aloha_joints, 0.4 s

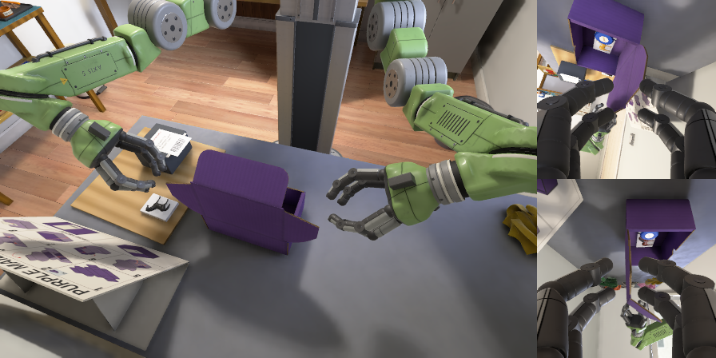R joints 17 45 39 14 99 -138 -133, 655 -188 205, 0 72 -69, -100 0 0, 26, tips 19 -21 146, 18 21 146, -18 21 147, -18 -21 147. L joints 20 34 32 49 117 -150 -95, 633 195 221, 11 -76 -64, 95 26 -15, 26, tips 19 21 146, 18 -21 146, -18 -21 147, -18 21 147. Torso joints 663. Base. Camera 896 163 645, -55 -21 -81, -30 95 -4
[0.346, 0.587, 0.552, 0.853, 2.045, -2.617, -1.655, 0.21, 0.019, 0.021, 0.146, 0.018, -0.021, 0.146, -0.018, -0.021, 0.147, -0.018, 0.021, 0.147, 0.294, 0.791, 0.685, 0.244, 1.735, -2.410, -2.322, 0.21, 0.019, -0.021, 0.146, 0.018, 0.021, 0.146, -0.018, 0.021, 0.147, -0.018, -0.021, 0.147, 0.663, 0.000, 0.000, 0.000]

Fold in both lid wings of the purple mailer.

[0.293, 0.850, 0.314, 0.715, 1.953, -2.643, -2.013, 0.21, 0.019, 0.020, 0.146, 0.018, -0.022, 0.146, -0.018, -0.021, 0.147, -0.018, 0.021, 0.147, 0.294, 0.779, 0.700, 0.246, 1.737, -2.413, -2.315, 0.21, 0.019, -0.021, 0.146, 0.018, 0.021, 0.146, -0.018, 0.020, 0.147, -0.018, -0.021, 0.146, 0.663, 0.000, 0.000, 0.000]
